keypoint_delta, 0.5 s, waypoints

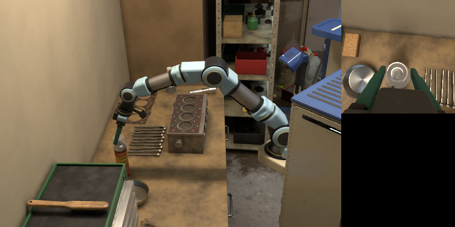R -303 1035 1502, -34 94 2, 9 1 100, 55. Camera 1246, -3 52 85, 100 6 0

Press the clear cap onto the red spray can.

R499506499501499510500499491
